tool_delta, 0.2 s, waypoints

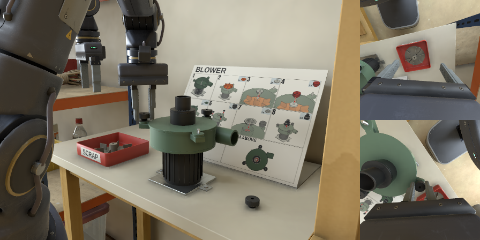R -86 144 678, 0 100 0, -96 0 -27, 25. L -259 94 841, 1 100 0, -53 0 85, 110. Base. Camera 304, 0 23 97, 100 0 0

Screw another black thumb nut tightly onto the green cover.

R502500500500500556475 L500500500500500501500 B500500500
